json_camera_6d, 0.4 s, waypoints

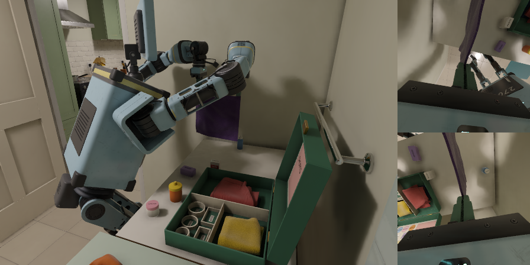R 198 -194 1130, 0 93 37, 36 -35 87, 2. L 4 -221 1199, 1 93 36, -34 34 -88, 3. Base. Camera 1389, 0 -93 -36
{"right": {"position": [0.198, -0.194, 1.130], "rotation": [-0.934, -0.134, 0.331, 0.357, -0.347, 0.867], "gripper": 0.002}, "left": {"position": [0.004, -0.221, 1.199], "rotation": [0.939, 0.117, -0.323, -0.344, 0.339, -0.876], "gripper": 0.003}, "base": [0.000, 0.000, 0.000]}

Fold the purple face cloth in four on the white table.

{"right": {"position": [0.198, -0.194, 1.130], "rotation": [-0.935, -0.133, 0.329, 0.355, -0.347, 0.868], "gripper": 0.000}, "left": {"position": [0.004, -0.221, 1.199], "rotation": [0.939, 0.117, -0.323, -0.343, 0.339, -0.876], "gripper": 0.005}, "base": [0.000, 0.000, 0.000]}
